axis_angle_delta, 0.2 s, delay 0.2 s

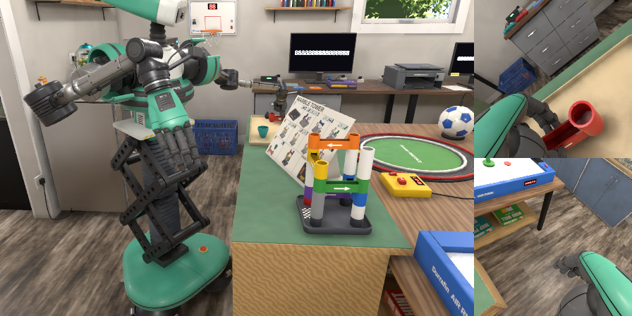R 560 -349 1074, -8 33 -94, 85 -47 -24, 96, tips 15 -12 123, 21 106 124, 4 106 125, -13 107 122, -28 104 102. L 66 866 796, 0 0 -100, 58 -81 0, 21, tips 15 -28 124, 24 -64 125, 6 -64 125, -9 -40 64, -22 -39 58. Base. Camera 1086 -816 1338, -58 71 -38, 77 63 0

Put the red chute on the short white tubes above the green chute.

right position: 0.0 0.0 0.0
left position: 0.0 0.0 0.6; gripper: 0.6; thumb: 0.4 -3.1 -1.3; index: -0.3 1.6 -0.6; middle: -0.1 1.5 -0.7; ring: -0.1 0.0 -0.4; little: 0.1 0.0 -0.3
base: 0.0 0.0 0.0
